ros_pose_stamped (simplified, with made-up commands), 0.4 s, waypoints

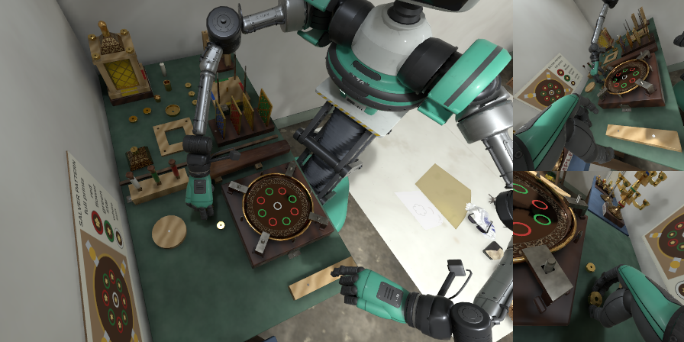R 599 -104 17, -1 0 -100, 67 75 -1, 22, tips 15 27 124, 24 63 125, 6 64 125, -10 40 59, -21 40 54. L 516 320 178, 5 -18 -98, -24 95 -18, 48, tips 15 -4 125, 15 -89 125, 6 -44 74, -9 -40 66, -21 -39 59. Base. Camera 755 188 805, -40 -31 -86, -71 70 8
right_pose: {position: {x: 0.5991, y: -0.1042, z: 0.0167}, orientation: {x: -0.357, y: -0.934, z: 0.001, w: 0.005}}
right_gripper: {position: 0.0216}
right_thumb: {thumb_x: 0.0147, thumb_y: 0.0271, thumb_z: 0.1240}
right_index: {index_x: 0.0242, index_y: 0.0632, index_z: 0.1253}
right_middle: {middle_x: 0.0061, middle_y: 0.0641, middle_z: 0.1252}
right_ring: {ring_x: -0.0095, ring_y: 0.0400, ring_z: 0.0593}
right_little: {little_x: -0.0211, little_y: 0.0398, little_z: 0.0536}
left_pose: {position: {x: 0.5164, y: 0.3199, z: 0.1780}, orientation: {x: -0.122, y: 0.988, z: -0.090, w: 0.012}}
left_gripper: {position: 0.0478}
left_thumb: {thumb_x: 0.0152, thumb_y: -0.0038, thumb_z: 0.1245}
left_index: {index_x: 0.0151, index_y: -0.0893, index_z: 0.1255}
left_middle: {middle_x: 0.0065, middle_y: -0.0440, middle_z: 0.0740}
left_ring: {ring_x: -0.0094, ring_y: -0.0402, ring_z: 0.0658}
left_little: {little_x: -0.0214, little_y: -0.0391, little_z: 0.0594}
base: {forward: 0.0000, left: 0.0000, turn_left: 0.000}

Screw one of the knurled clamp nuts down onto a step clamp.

right_pose: {position: {x: 0.5986, y: -0.1037, z: 0.0287}, orientation: {x: -0.355, y: -0.935, z: 0.001, w: 0.005}}
right_gripper: {position: 0.0069}
right_thumb: {thumb_x: 0.0173, thumb_y: 0.0495, thumb_z: 0.1165}
right_index: {index_x: 0.0219, index_y: 0.0527, index_z: 0.1220}
right_middle: {middle_x: 0.0058, middle_y: 0.0528, middle_z: 0.1209}
right_ring: {ring_x: -0.0100, ring_y: 0.0413, ring_z: 0.0566}
right_little: {little_x: -0.0212, little_y: 0.0412, little_z: 0.0515}
left_pose: {position: {x: 0.5165, y: 0.3200, z: 0.1780}, orientation: {x: -0.122, y: 0.988, z: -0.090, w: 0.012}}
left_gripper: {position: 0.0472}
left_thumb: {thumb_x: 0.0153, thumb_y: -0.0039, thumb_z: 0.1245}
left_index: {index_x: 0.0151, index_y: -0.0897, index_z: 0.1255}
left_middle: {middle_x: 0.0065, middle_y: -0.0440, middle_z: 0.0741}
left_ring: {ring_x: -0.0095, ring_y: -0.0403, ring_z: 0.0658}
left_little: {little_x: -0.0213, little_y: -0.0391, little_z: 0.0600}
base: {forward: 0.0001, left: 0.0002, turn_left: 0.000}
